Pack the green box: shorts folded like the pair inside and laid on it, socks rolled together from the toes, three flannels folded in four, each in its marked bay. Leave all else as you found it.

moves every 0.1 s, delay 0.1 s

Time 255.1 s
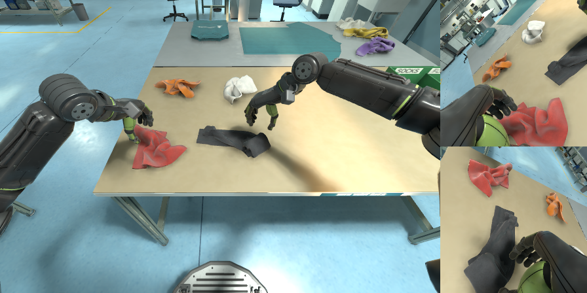C550 R535604362507600496413508549049t515515624i521579625m504579625r487579621l472581610e603553297 L444595345501600505477505403054t515488624i521419625m504419625r487418622l472416609e387585275 E500550

hold
hold
hold
hold
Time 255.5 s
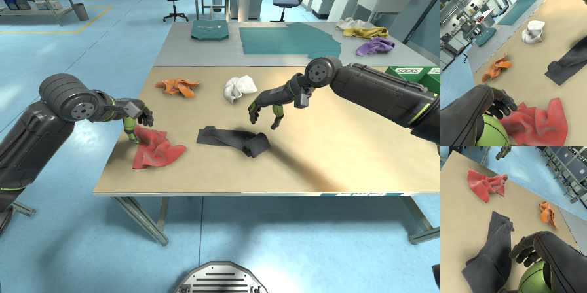C550 R536602361500600500412500548050t515514624i521579625m504579625r487580621l472582610e607554294 L444595345501600505477505403054t515488624i521419625m504419625r487418622l472416609e387585276 E500550

hold
R499499499
R499499499
hold
hold
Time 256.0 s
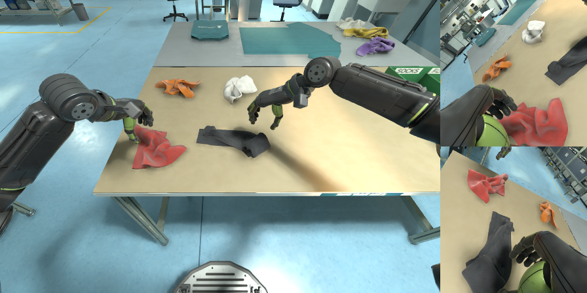C550 R536602361500600500412500548050t515514624i521579625m504579625r487580621l472582610e606554294 L444595345501600505477505403054t515488624i521419625m504419625r487418622l472416609e387585275 E500550

Rt505502501i500504500m500501500
Rt529516499i501519498m500513502r500505501l500501499
Rt549539487i503542490m500538499r499519500l497509498
Rt548559469i505553476m500558487r497542493l493522492
Rt520567456i504541476m500555477r496553480l490531484
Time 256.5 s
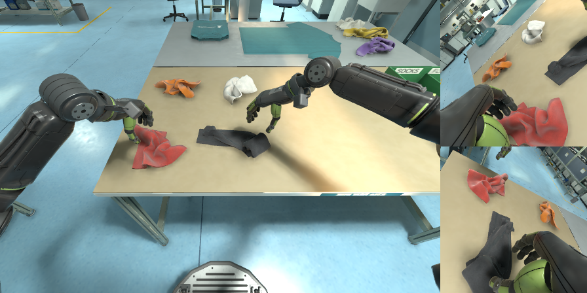C550 R536602361500600500412500548054t545529623i522601623m504596628r487587622l472584609e607554294 L444595345501600505477505403054t515488624i521419625m504419625r487418622l472416609e387585275 E500550

Rt491554462m500534479r496542477l491528481
Rt484530478i501507492m500513489r498521484l495516487
Rt489511493i501503496m501505495r499508492l498508493
Rt494503499l499505495
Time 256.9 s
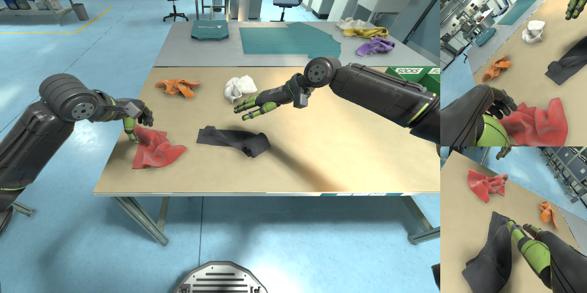C550 R536602361500600500412500548031t562600576i526641600m504651605r483642601l461618590e607554294 L444595345501600505477505403054t515488624i521419625m504419625r487418622l472416609e387585275 E500550

R502503495501503502500m500502498
R504509489504509504500l500502497
R506514484506513505500t500501499l500501498
R505514482506514506500t500501499
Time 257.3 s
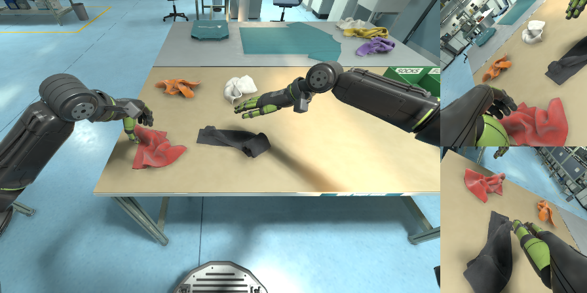C550 R537604359498600503415497553030t556603575i527644597m504653602r482645598l460622587e610555291 L444595345501600505477505403054t515488624i521419625m504419625r487418622l472416609e387585275 E500550

R505515483506514506500
R505515483507514506500
R504515483506514506500t501500500
R504515482506514506500
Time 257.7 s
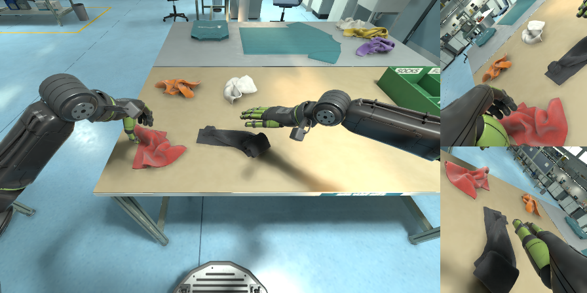C550 R538610354491599512427485567029t556604574i527644597m504654602r482645598l461621588e618559282 L444595345501600505477505403054t515488624i521419625m504419625r487418622l472416609e387585276 E500550

R504515483506514506500t499500500
R504515483506514505500t497501500
R504515483507515505500
R504515484507515506500t499501500
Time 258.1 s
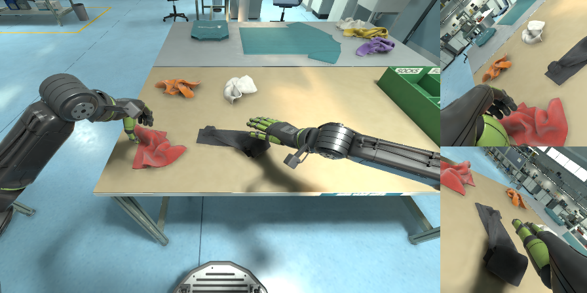C550 R540618346486596525446472579030t556604574i527644597m504654602r482645598l461621588e623566273 L444595345501600505477505403054t515488624i521419625m504419625r487418622l472416609e387585276 E500550

R503516488505511505500
R501518494503505502500
R499521499
R499522501t500500501
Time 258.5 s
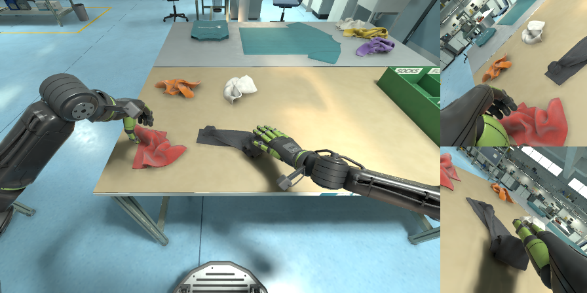C550 R541625342484593534461462584029t556604574i527644597m504654602r482645598l461621588e623575267 L444595345501600505477505403054t515488624i521419625m504419625r487418622l472416609e387586276 E500550

R499522501
R499522500t499500500
R498517504500498500500
R496508510500493500500
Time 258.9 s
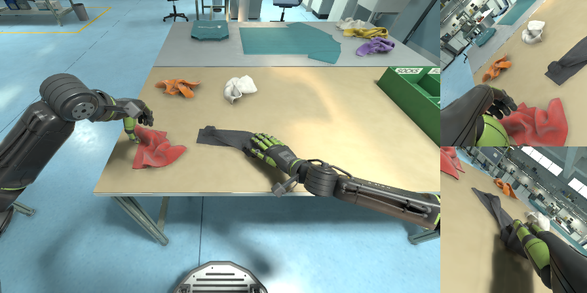C550 R540635343484593534461463584030t555604575i527644597m504654602r482645598l461621588e621581266 L444595345501600505477505403054t515488624i521419625m504419625r487418622l472416609e387585276 E500550

R495501514500489500500t501500500
R495499516500489500500
R495499515500489500500
R495499513500489500500
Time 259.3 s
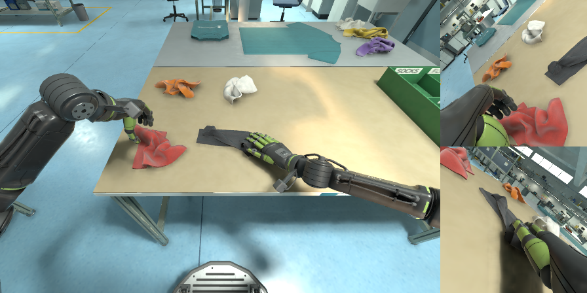C550 R538637348480593532450463579030t556604575i527644597m504654602r482645597l461621588e619579271 L444595345501600505477505403054t515488624i521419625m504419625r487418622l472416609e387585276 E500550

R495498511500490501500t501500500
R494498511500490501500
R493499511500489500500t499500500
R492498511500489500500t497501500
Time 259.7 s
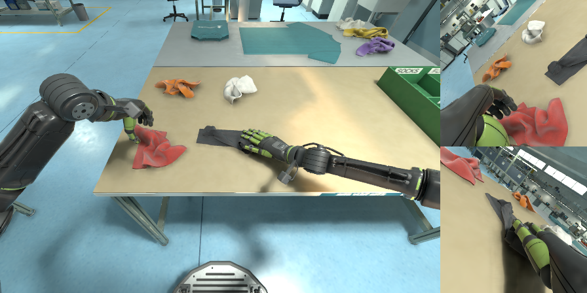C550 R536637353475593528439462570030t557603574i527644597m504654602r482645597l461621588e617573279 L444595345501600505477505403054t515488624i521419625m504419625r487418622l472416609e387585276 E500550

R492498510500489500500
R492499510500489500500t499501500
R492499510500489500500
R491498508500490500500
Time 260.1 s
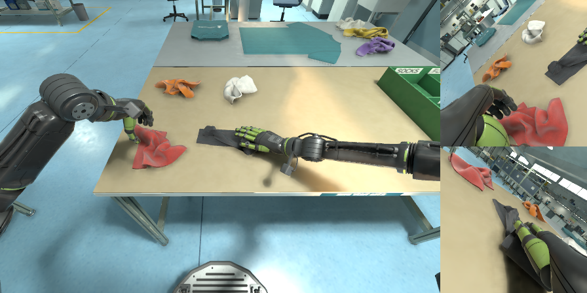C550 R532637358471593523428462558029t555604575i527644597m504654602r482645597l461621588e610562290 L444595345501600505477505403054t515488624i521419625m504419625r487418622l472416609e387585276 E500550

R491498507500490500500e480489518
R490499507500490500500t501500500e480493516
R493499505500492500500t499500500e483494513
hold
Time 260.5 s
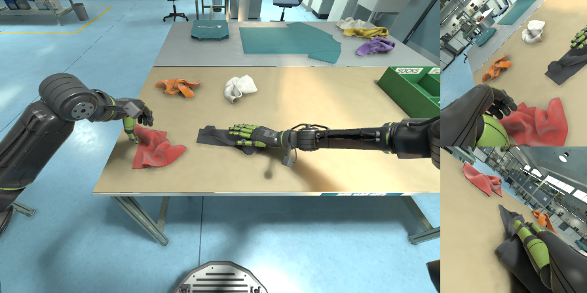C550 R528637361467593518420462546030t556604574i527644597m504654602r482645597l461621588e602555298 L444594345501600505477505403054t515488624i521419625m504419625r487418622l472416609e387585276 E500550

R499498499500499500500
R500499498
hold
hold
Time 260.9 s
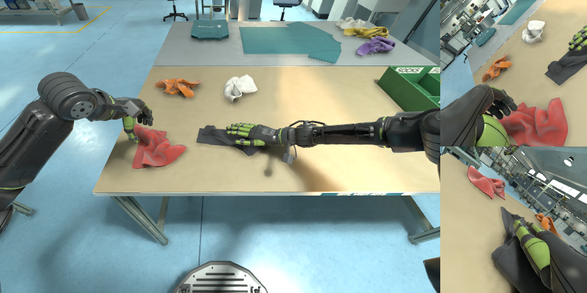C550 R527636362467593517418462543030t555604574i527644597m504654602r482645597l461621587e600554300 L444594345501600505477505403054t515488624i521419625m504419625r487418622l472416609e387585276 E500550

hold
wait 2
R501486499500500498500
R503472499499501496500
R504465499498501496500
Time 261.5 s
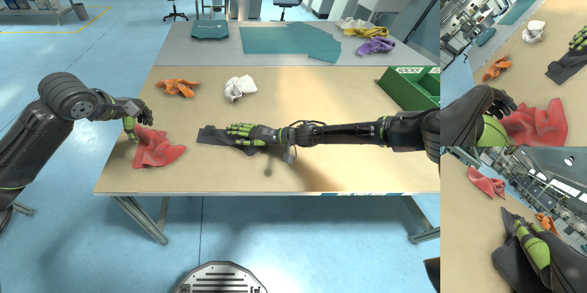C550 R527636362467593517418463543030t555604574i527644597m504654602r482645597l461621587e600552300 L444594345501600505477505403054t515488624i521419625m504419625r487418622l472416609e387585276 E500550

R504467498497501496500
R510470497497502496500e499465495
R516473494497503495500e503468491
R520474493497504495500e505470488
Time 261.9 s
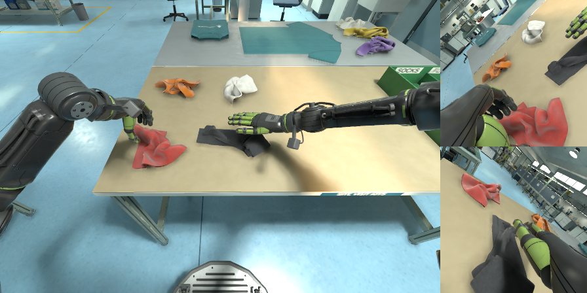C550 R530621361474595514417470546030t555604574i527644597m504654602r482645597l461622587e600536298 L445594345501600505477505403054t515488624i521419625m504419625r487418622l472416609e387585276 E500550

R520474493497504495500e507474486
R520474493497504495500e509479485
R520474493496504495500e511483484
R519474494496504495500e511485483
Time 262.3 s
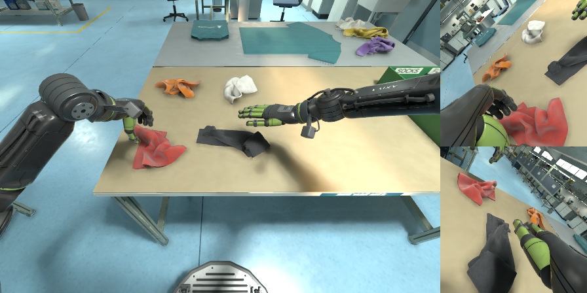C550 R539611358482598512418478552030t555604574i527644597m504654602r482645597l461622587e603526292 L444595345501600505477505403054t515488624i521419625m504419625r487418622l472416609e387585276 E500550

R518476494497503495500e510489485
R512485496498502497500e506493490
Rl499502498e501497497
hold
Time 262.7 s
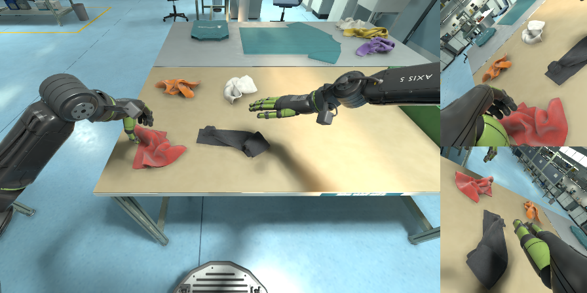C550 R546602356488599509419485557030t555604574i527644597m504654602r482645597l461622587e607521286 L444595345501600505477505403054t515488624i521419625m504419625r487418622l472416609e387585276 E500550

hold
Rl500501499
hold
Rl500499501 B503503500
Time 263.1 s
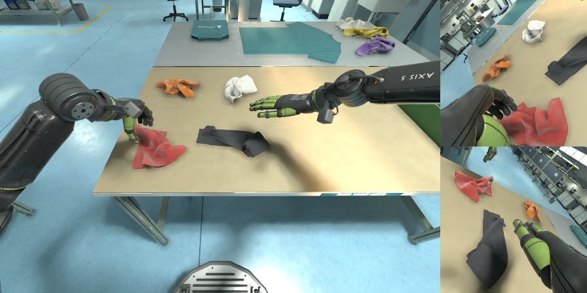C550 R546602356488599508419486557030t555604574i527644597m504654602r482645597l460624584e607520285 L444595345501600505477505403054t515488624i521419625m504419625r487418622l472416609e387585276 E500550

B511512499
B522523498
B531531498
B534534498
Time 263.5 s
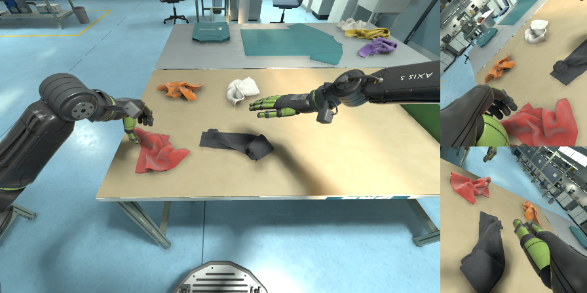C550 R545602357488599509419485557030t555604574i527644597m504654602r482645597l460623586e607521286 L444594346501600506477506403054t515488624i521419625m504419625r487418622l472416609e387586276 E500550

B530530498
B520521498
hold
hold
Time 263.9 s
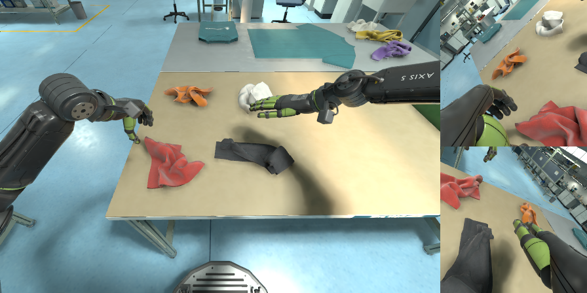C551 R547602355489599507419487557030t555604574i527644597m504654602r482645597l460623585e610520283 L445595344502600504477505403054t515488624i521419625m504419625r487418622l472416609e390585273 E500550

hold
hold
hold
hold
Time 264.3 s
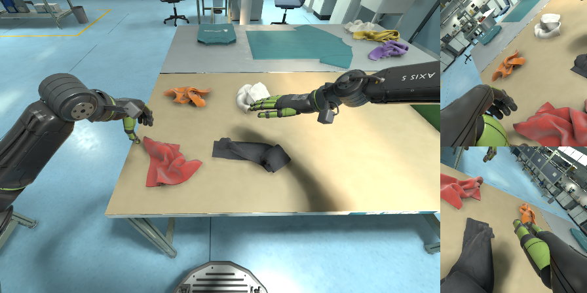C550 R546602357488599508419485557030t555604574i527644597m504654602r482645597l460623585e607520286 L444594345501600505477505403054t515488624i521419625m504419625r487418622l472416609e386585277 E500550

hold
hold
hold
hold
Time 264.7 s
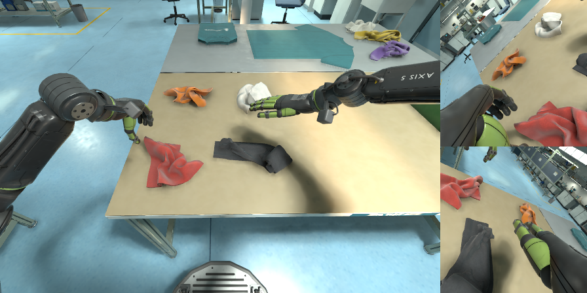C550 R546602356488599508419486557030t555604574i527644597m504654602r482645597l460623585e607520285 L444595345501600505477505403054t515488624i521419625m504419625r487418622l472416609e387585276 E500550

Rt501500500i500499501
Rt513490505i499494506m500497503r500500501
Rt523464523i497484516m500485513r501494507l501499502
Rt511435539i495476520m500470519r503484514l504494507
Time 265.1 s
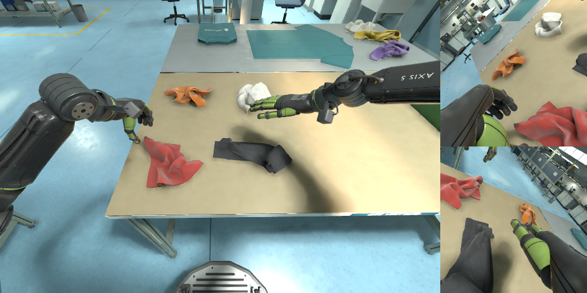C550 R546602356488599508419486557032t563599578i526640601m504652604r482645598l460623586e607520285 L444595345501600505477505403054t515488624i521419625m504419625r487418622l472416609e387585276 E500550

Rt474414544i495469520m500468516r504476518l508487513
Rt445420528m500469510r504477514l510486513
Rt451452511r502479510l507491507
Rt472473498r501486505l504496503
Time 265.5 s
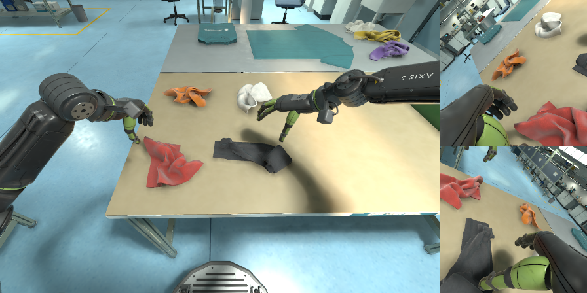C550 R546602356488599508419486557090t537505626i521608623m504612624r487618618l469609599e607520286 L444595345501600505477505403054t515488624i521419625m504419625r487418622l472416609e387585276 E500550

Rt489489497l502497502
Rt493494498l501497502
hold
R499499499
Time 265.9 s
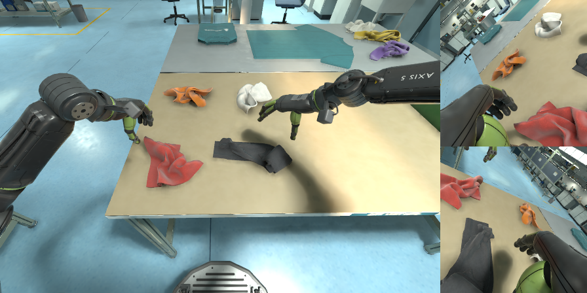C550 R546602356488599508419486557096t517488623i521606624m504607625r487607621l472605602e607520286 L444595345501600505477505403054t515488624i521419625m504419625r487418622l472416609e387585276 E500550

R495498500501500502500l500499501
R488496501503500505500
R482494503506500508500l501500500e503510502
R476491505508500510500
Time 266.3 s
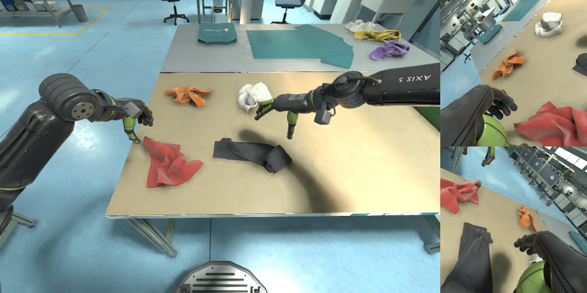C550 R542601357483598511420480557096t515488623i521606624m504607625r487607621l472604602e608522286 L444595345501600505477505403054t515488624i521419625m504419625r487418622l472416609e387585276 E500550

R473488507509502512500
R474484509510505513500l499501500e508522502
R478483511510507513500e509525501
R484483511510510512500
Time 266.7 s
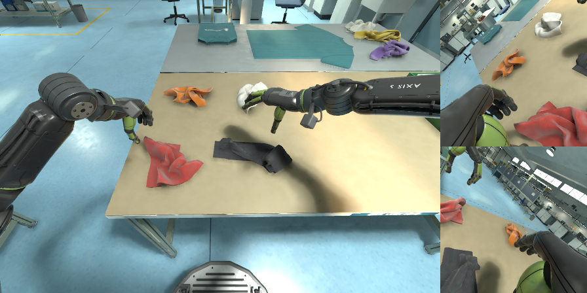C550 R531595361468591525428459556096t515488623i521606624m504607625r487607621l472604602e610529287 L444594345501600505477505403054t515488624i521419625m504419625r487418622l472416609e387585276 E500550

R492485511509513510500e511530497
R501488509506515507500e511531495
R510494506502515503500e511533493
R516499501498515500500e512532490
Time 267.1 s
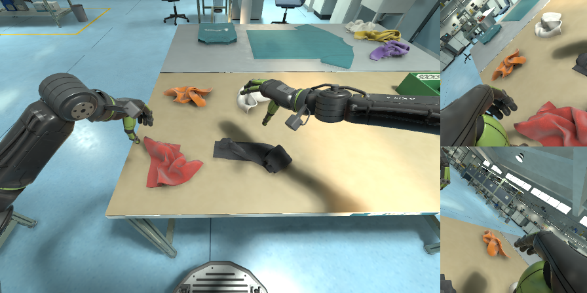C550 R528590366463584540444445562096t515488623i521606624m504607625r487607621l471604602e615540286 L444595345501600505477505403054t515488624i521419625m504419625r487418622l472416609e387585276 E500550

R521506495495513496500e512529488
R524510488492510494500e511526485
R524514481489506492500e511522484
R523513475487502491500e509520484
